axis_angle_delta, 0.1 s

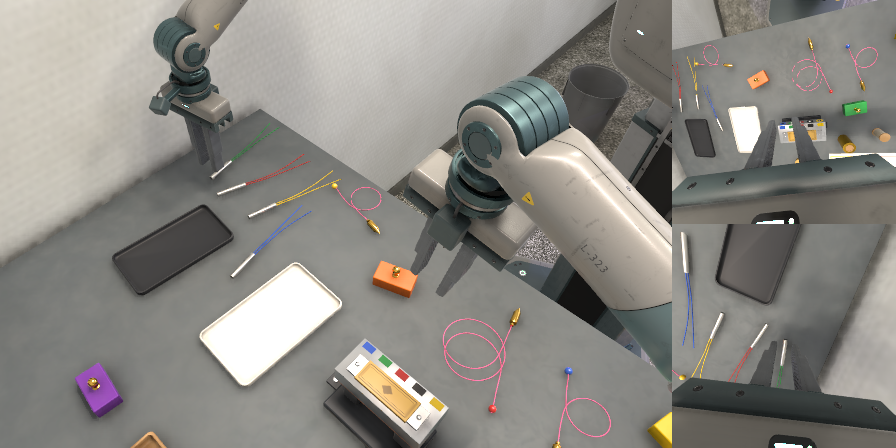R 700 -456 50, 0 0 -100, 48 -88 0, 26. L 552 73 244, 5 -13 -99, -33 93 -14, 30. Base. Camera 830 351 797, -29 -57 -77, -89 45 0

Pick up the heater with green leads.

right position: 0.4 0.1 -3.0; rotation: -0.84 -0.09 0.54 0.7
left position: 0.0 0.1 0.0; rotation: 0.10 0.12 -0.99 0.5
base: 0.0 0.0 0.0
